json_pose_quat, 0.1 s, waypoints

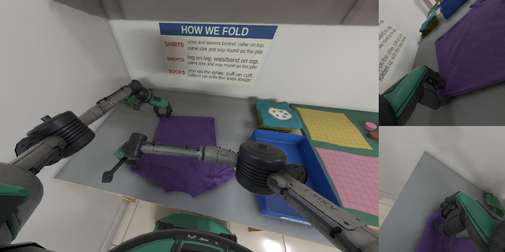R 320 304 15, 0 -1 -100, 33 94 -1, 27, tips 14 23 124, 21 66 125, 4 64 125, -12 61 122, -28 65 109. L 621 242 17, 9 -1 -100, -25 97 -3, 25, tips 15 -23 126, 21 -63 126, 4 -63 126, -12 -64 122, -27 -69 110. Base. Head 9 43. Camera 126 12 528, 65 11 -76, 15 -99 -2
{"right": {"position": [0.320, 0.304, 0.015], "rotation": [0.003, 0.170, 0.985, -0.006], "gripper": 0.027, "thumb": [0.014, 0.023, 0.124], "index": [0.021, 0.066, 0.125], "middle": [0.004, 0.064, 0.125], "ring": [-0.012, 0.061, 0.122], "little": [-0.028, 0.065, 0.109]}, "left": {"position": [0.621, 0.242, 0.017], "rotation": [0.045, -0.125, 0.991, -0.010], "gripper": 0.025, "thumb": [0.015, -0.023, 0.126], "index": [0.021, -0.063, 0.126], "middle": [0.004, -0.063, 0.126], "ring": [-0.012, -0.064, 0.122], "little": [-0.027, -0.069, 0.110]}, "base": [0.000, 0.000, 0.000], "head": [0.151, 0.751]}

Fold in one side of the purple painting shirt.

{"right": {"position": [0.322, 0.303, 0.012], "rotation": [0.002, 0.170, 0.985, -0.005], "gripper": 0.018, "thumb": [0.015, 0.027, 0.124], "index": [0.021, 0.062, 0.125], "middle": [0.004, 0.059, 0.125], "ring": [-0.012, 0.055, 0.122], "little": [-0.028, 0.060, 0.109]}, "left": {"position": [0.621, 0.241, 0.011], "rotation": [0.044, -0.125, 0.991, -0.011], "gripper": 0.010, "thumb": [0.015, -0.033, 0.125], "index": [0.021, -0.056, 0.126], "middle": [0.004, -0.057, 0.126], "ring": [-0.012, -0.059, 0.122], "little": [-0.027, -0.064, 0.110]}, "head": [0.149, 0.750]}
